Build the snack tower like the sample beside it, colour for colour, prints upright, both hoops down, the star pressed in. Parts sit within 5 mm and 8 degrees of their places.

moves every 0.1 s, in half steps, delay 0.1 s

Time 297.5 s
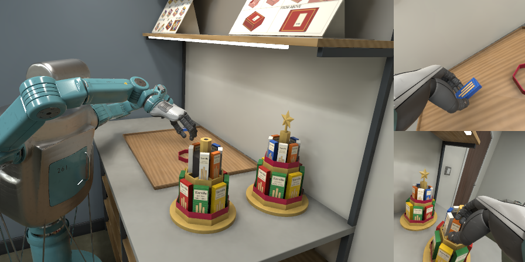C519 R496579469549586516565476428033t515523625i521571625m505570625e403544427 L480620610510598481412500453023t515471624i521433625m505433625e393605635

R500500500 L488490453499538490500
L488494451499538490500
L490492451499538488500
L488490453499538488500
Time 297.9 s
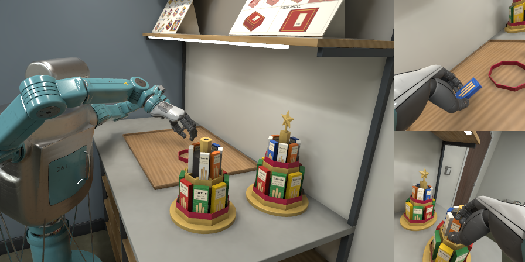C519 R496580468549586516565476428033t515523625i521571625m505570625e403543427 L478619600512597477402507479023t515471624i521433625m505433625e390608634

L486490454499538488500e493514498
L488492451499538488500e497518497
L488492451499538488500
L488490451500538485500
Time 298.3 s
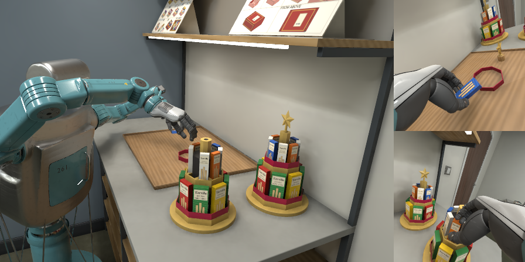C519 R496580468549586516565476428033t515523625i521571625m505570625e403544427 L475617589513595473401516506023t515471624i521433625m505433625e389611634

L486492454500538485500
L488492453500536485500
L488492453500536485500e506506498
L488492451500538485500e513510496
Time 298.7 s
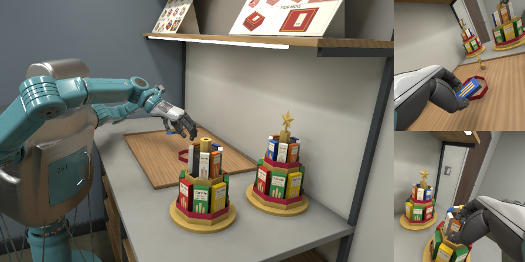C519 R496579468549586516565476428033t515523625i521571625m505570625e403544427 L472615579516594470409526532023t515471624i521433625m505433625e388612634

L488492451500538485500
L488490451500536485500e513492500
L488492453502536485500e508480506
L488492453502536485500e514482504
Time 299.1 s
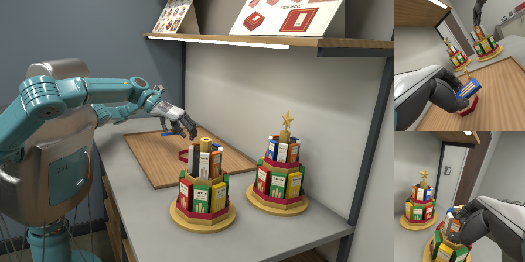C519 R496579469549586516565476428033t515523625i521571625m505570625e403544427 L470613569517592466424535555023t515471624i521433625m505433625e391612633

R498498501501502502500 L488492453501536483500
R494498502504502505500 L488490451501536483500
R487498506507502508500 L488492451501536483500
R479498508508502514500 L488492451501536483500
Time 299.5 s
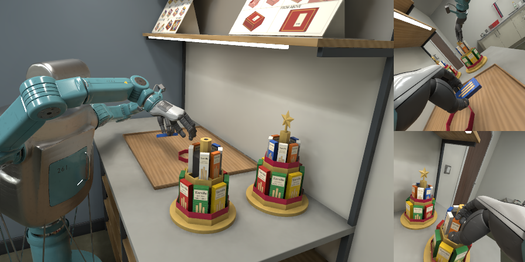C519 R495579469547587517565479427033t515523625i521571625m505570625e403544428 L467611559519591462446542573023t515471624i521433625m505433625e394609634

R474498510509502518500 L488492453501536483500
R473498508510502520500 L488492453503534482500
R473500508513502521500 L488492451503534480500t501492498
R473504508513504521500 L488492451503534480500
